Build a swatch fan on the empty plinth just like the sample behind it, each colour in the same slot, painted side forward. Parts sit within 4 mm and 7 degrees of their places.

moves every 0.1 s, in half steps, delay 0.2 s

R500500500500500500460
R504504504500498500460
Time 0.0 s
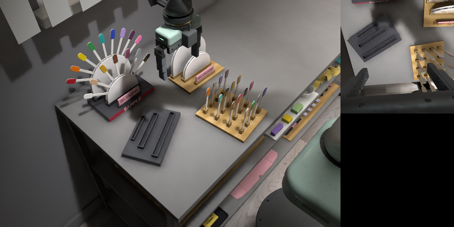C549 R499640411500600500569500572110e587570393

R509510511498496500460
R518520520494484496460
R528528526489466489460
R535536533483450483480
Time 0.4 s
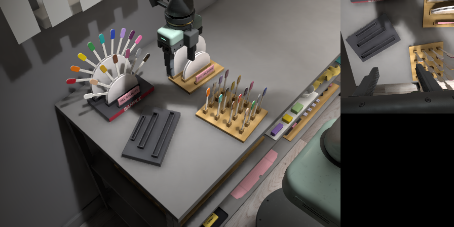C549 R502643414503600497562501579029e587569394

R541540538482436476500
R543542542484432475500
R545540542486432473500
R541536540492440473500
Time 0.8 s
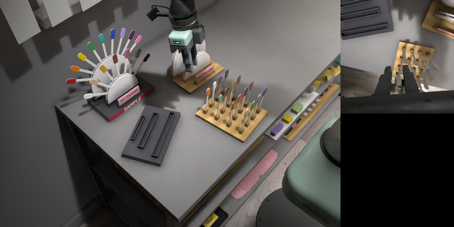C549 R510650421520597491526504597020e582573400

R533530535496454480500
R526524528497472488500
R518516520501488494500
R507510509502496498500
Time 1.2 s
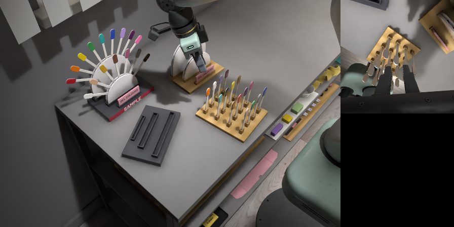C549 R517657429537593496492508599020e577576404

hold
hold
R500500500
hold
R501496506
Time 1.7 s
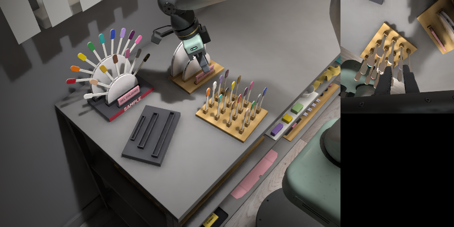C549 R518658430538592498490507599020e577576405

R503490514500498500500
R501484530499486508500
R500476546499472516500
R503474564498458526500
R501478578495444534500
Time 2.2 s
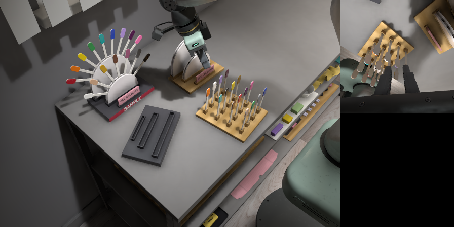C549 R519655436533595501479506598020e581574405

R503484581491442535500
R504490573489448531500
R503498560490460523500
R504506547493474515500
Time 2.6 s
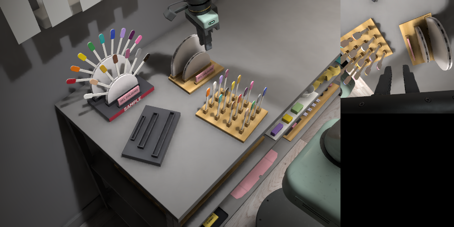C549 R519651453507600503441502581020e591571408

R503514530497486508500
R501518512
R500514502
R500506500500500500500
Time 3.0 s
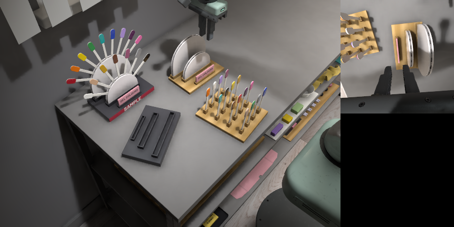C549 R520653460500600500431500572020e592571411

hold
hold
R500510500
R502524502
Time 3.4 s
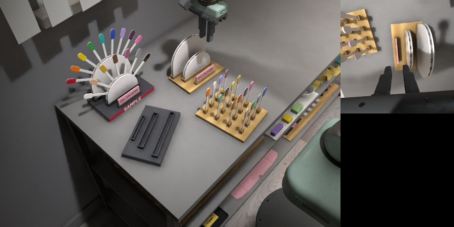C549 R520655460500600500431500572020e592571411

R502544502
R502562502
R500576502
R500584500
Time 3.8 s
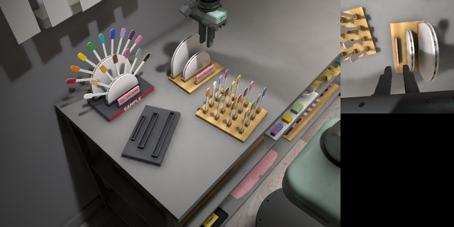C549 R520666461500600500431500572020e590573413

R502586500
R502584500
R500572500500502500500
R498556500
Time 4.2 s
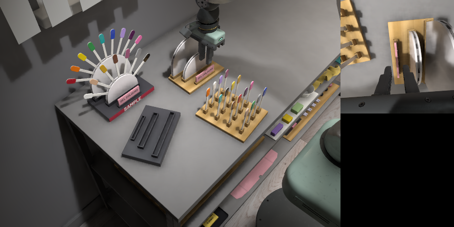C549 R520682461500600500431500572020e585577418

R500538500500500500500
R500524500
R500510500
R500502500500500500480
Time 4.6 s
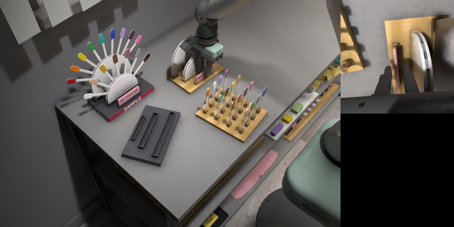C549 R520692461500600500431500573020e581580421

hold
hold
hold
R500498500
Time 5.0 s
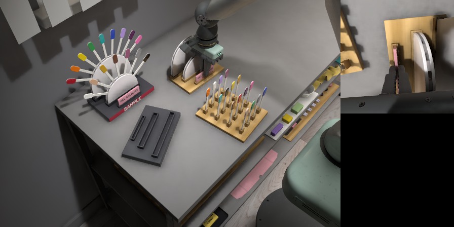C549 R520692461500600500431500573004e581580422

R500486500
R498472498
R493452491500508500500
R484438481500520500500
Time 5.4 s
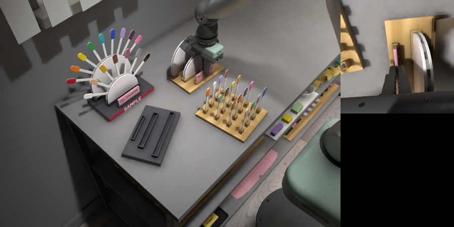C549 R520689460500600500431500573004e583579420

R467440461500544500500
R453454444500566500500
R447470437500578502500
R447480437500586502500
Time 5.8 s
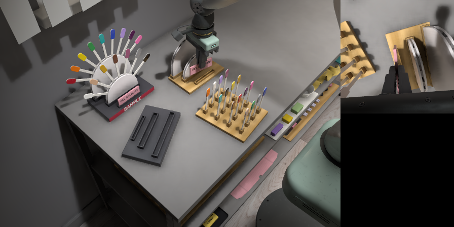C549 R513677453500600500457500591004e583576413

R447488439498588502500
R445492439500588502500
R443494439500590502500
R443496439500590502500
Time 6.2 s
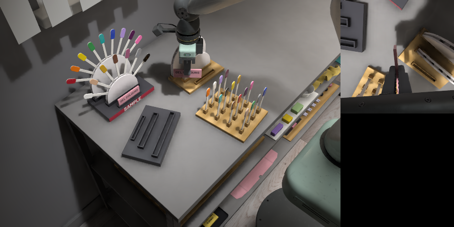C549 R500673437499600501530500595004e577576406

R443500441500588502500
R443500441500588500500
R441502441500590500500
R441504443502590502500
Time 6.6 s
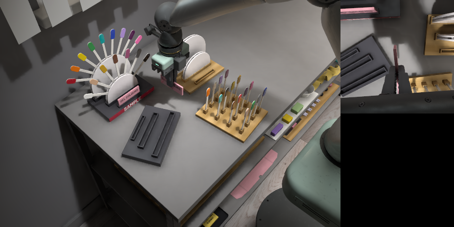C549 R489673426499600502578500563004e569580398

R441506443502588502500
R441508441502586500500
R439516441500576500500
R441524443500560500500
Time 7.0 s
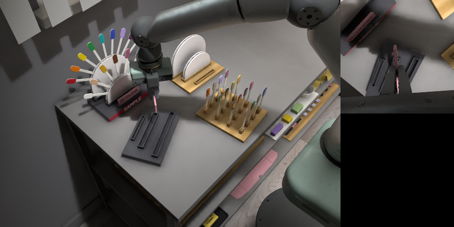C549 R474675411501600503600500494004e559586389

R455534458500536500500
R472542474500516502500
R487534489
R496520496
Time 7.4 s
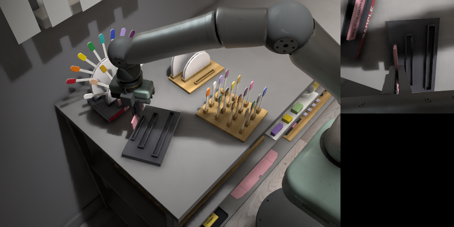C549 R466681403501600503596500471004e550595384

R500508500500500500500
hold
hold
hold
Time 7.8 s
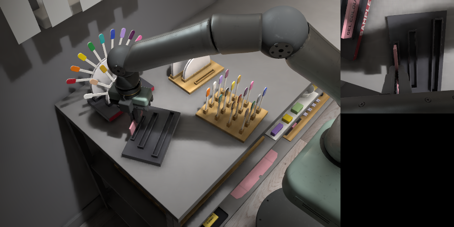C549 R466684403501600503595500470004e549596384

R502502500
R502506500
R502510500
R502512500
R502510500
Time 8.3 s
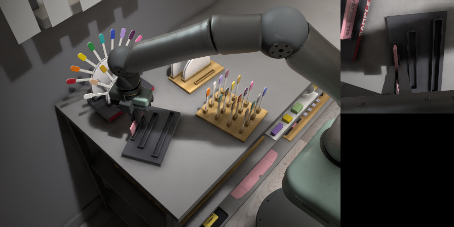C549 R466685403501600503595500470004e549596384

R502508500
R500506500
R498504498
hold
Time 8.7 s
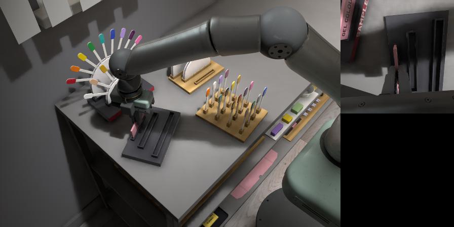C549 R466687403501600503595500470004e548596384

R500504498
R500506500
R500510502496500502500
R502510502494500501500
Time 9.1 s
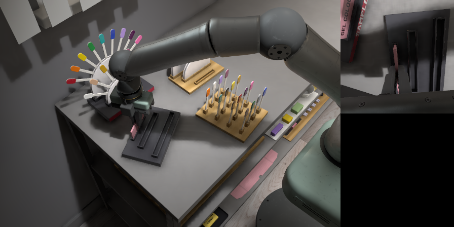C549 R466688402501600503595500470004e548597383

R502506502
R500502500498500500516
hold
hold
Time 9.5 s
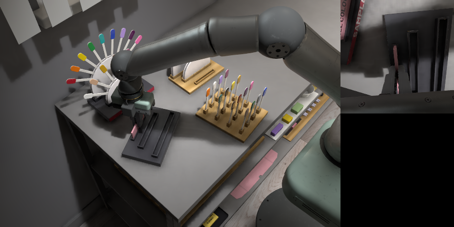C549 R466690403500600500595500470020e548597385

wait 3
R500486502
R503470506
R520454528500502500500
R538446553500504500504
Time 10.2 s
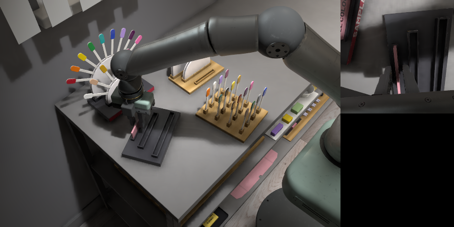C549 R466688403500600500595500470020e549596385

R554446577500512500500
R565454592500522500500e544460522
R568458596500528500500
R570458596500530500500
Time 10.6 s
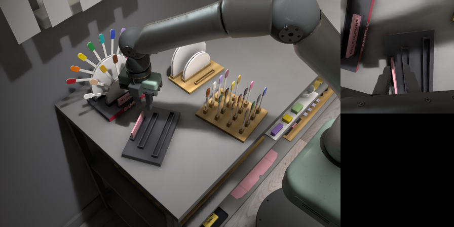C549 R477675419500600500592500461024e558587390

R572460596500532500500
R572462596500534500500
R572462596500532498500
R572462596500530498500
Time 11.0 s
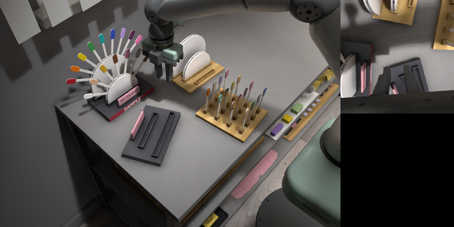C549 R491667437499600500582500443024e567580396

R569466592500522500500
R565472584500512500500
R552484571
R538494551
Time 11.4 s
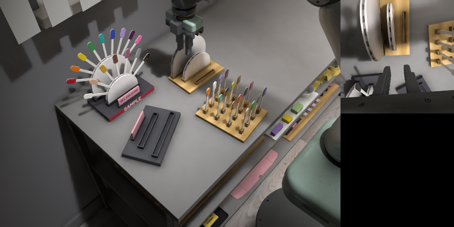C549 R506660458500600500570500428024e573578402

R522508528
R509516511
R502512502
hold
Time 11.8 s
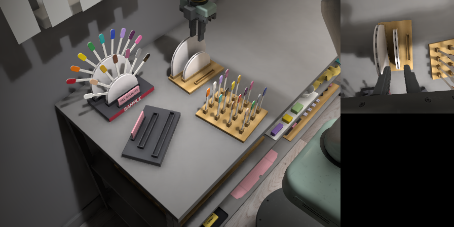C549 R513660468500600500569500428024e574578405

hold
hold
R498512500
R498528500
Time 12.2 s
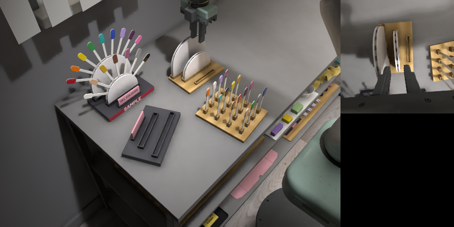C549 R513661468500600500569500428024e574578405

R500552500
R500570500502502500500
R500576500
R500568500
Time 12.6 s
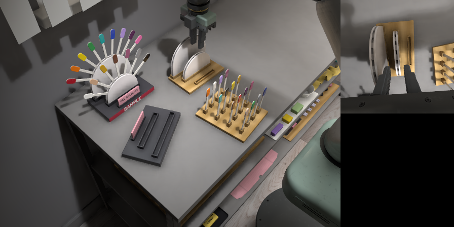C549 R513671468500600500569500427024e571580406

R500548500
R500528500
R500512500
R500504500500500500476
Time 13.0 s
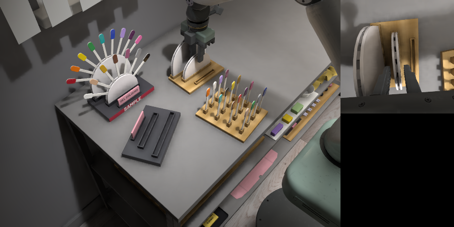C549 R513682468500600501568501427024e568583408

hold
hold
hold
R500498500
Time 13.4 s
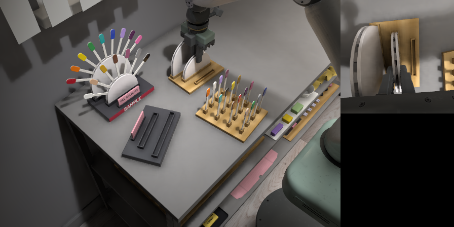C549 R513683468500600501568500427011e567583408

R500488500
R500472500500498500500
R499452492500490500500
R496438482500478500500
R489440461500454500500
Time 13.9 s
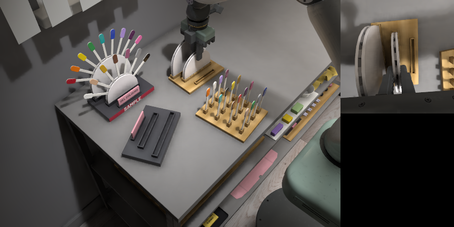C549 R513675466500600501572501431011e570581407

R486456447500432498500
R485474441500420498500
R485488441500416500500
R483494442500414500500
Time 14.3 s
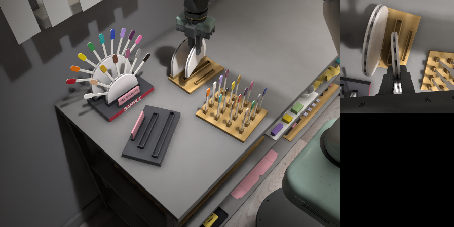C549 R511667457500600501595500469011e576576403

R481498444500414500500
R478498448498414500500
R476498448500414500500
R472500447500412500500
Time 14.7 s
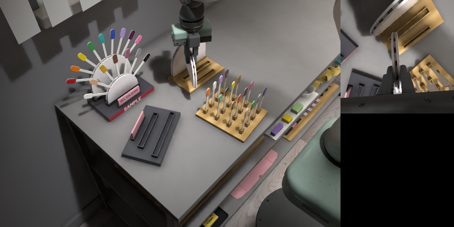C549 R506666444499600501594500533011e579574401

R470500447500412500500
R468498451500414500500
R468498451500414500500
R466498451500414502500
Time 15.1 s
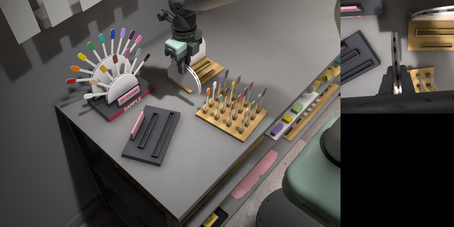C549 R499666432499600500546500589011e578574400

R464498451500414502500
R464498453500412502500
R464498455500412500500
R464500455500414500500e476514498
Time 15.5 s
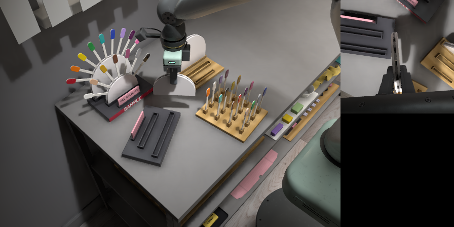C549 R491666421498600499481500598011e576576401

R460500454500414502500
R460502452500414502500
R460504452500416500500
R456514448500424500500
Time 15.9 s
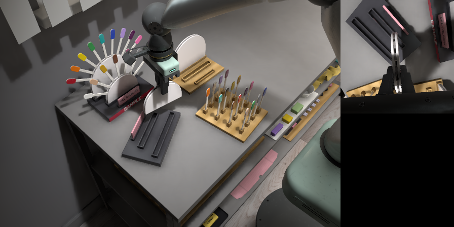C549 R483666411499600498425500566011e570579401

R456522448500436502500
R467532459500460502500
R480538474500480500500
R491532489
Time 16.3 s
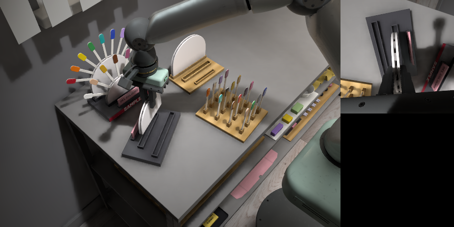C549 R475671402499600498406500533011e562585402

R498520498
R500508500
hold
hold
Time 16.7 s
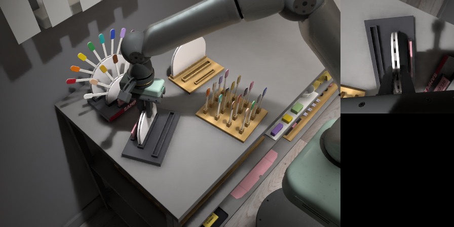C549 R474676400499600498405500530011e560587402

hold
R502502500
R502504500
R502506502
R500506502
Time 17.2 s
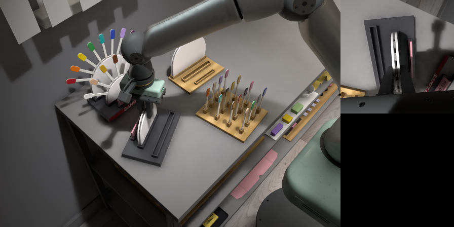C549 R474676400499600498405500530011e560587402

R500504502
R500502502
R502502502
R500504500
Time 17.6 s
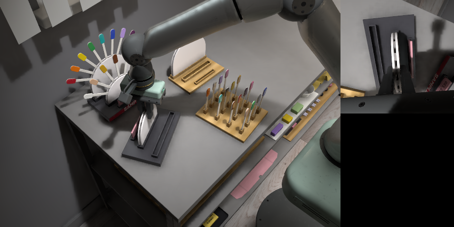C549 R474677401499600498405500530011e560587402

R500508500
R500512498
R500510498502500498500
R500508498504498498500
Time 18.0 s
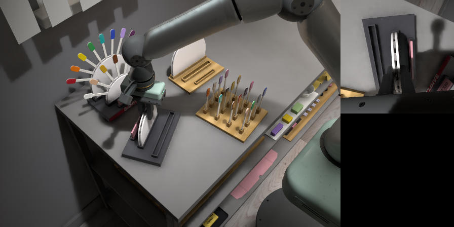C549 R474679401499600498405500530011e559588402

R500506498
R500504500502500500513
hold
hold
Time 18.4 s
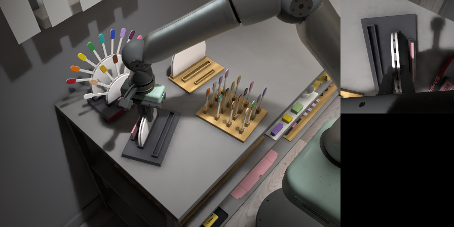C549 R474680400500600500405500530024e559588402

hold
hold
hold
hold
